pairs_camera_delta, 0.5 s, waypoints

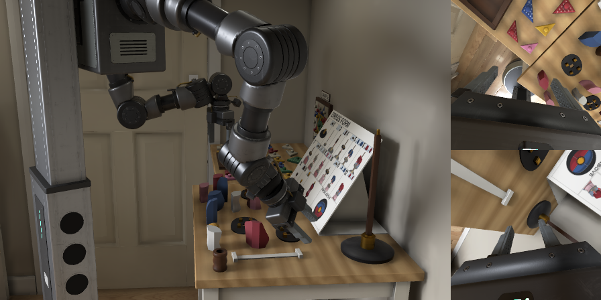R 197 184 1119, 63 65 42, 34 -72 60, 52. L -18 -25 1662, -1 96 26, 53 23 -81, 110. Base. Camera 556, 1 -96 -26

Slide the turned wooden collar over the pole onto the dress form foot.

R: position x=-117 y=+10 z=-42 rotation rx=+28.5 ry=+12.7 rz=+36.3 | L: position x=+0 y=+0 z=+0 | base forward=+0 left=+0 turn_left=+0.0
